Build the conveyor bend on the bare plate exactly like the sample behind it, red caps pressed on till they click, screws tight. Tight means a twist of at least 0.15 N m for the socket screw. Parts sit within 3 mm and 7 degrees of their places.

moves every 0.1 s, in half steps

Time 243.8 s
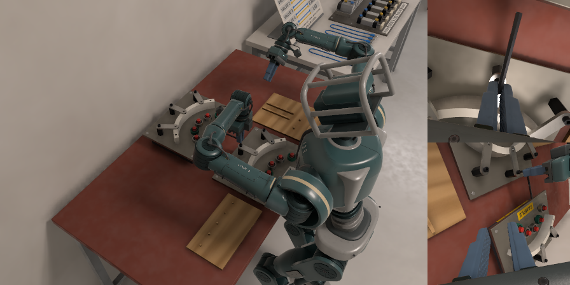C548 R549762578459571442458429443024e640734581 L519792520501600501552499586005e491731451

hold
L499502502500528500500
L501502503500558500500
L501502503500566500500e501502503
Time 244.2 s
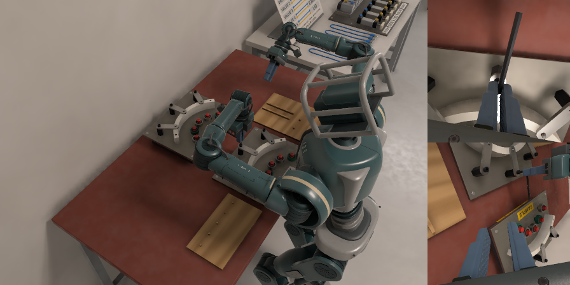C548 R549762578459571442458429443024e640734581 L519792520501600500569499573005e491732451

L501502503500564500500
L501502503500540500500
hold
hold
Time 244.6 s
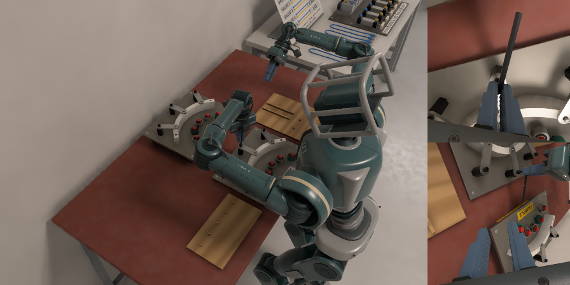C548 R549762578459571442458429443024e640734581 L519792520501600500587499549005e491732451

L500502500502528501500
L502502501502558501500
L502502501500568500500
L502502501500564500500
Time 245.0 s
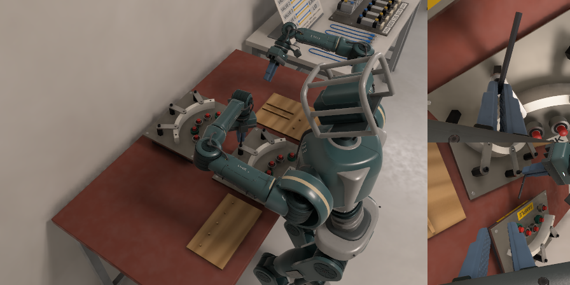C548 R549762578459571442458429443024e640734581 L520792520501600500599499516005e491733451

L502500501500540500500
hold
hold
L499500502500488500500
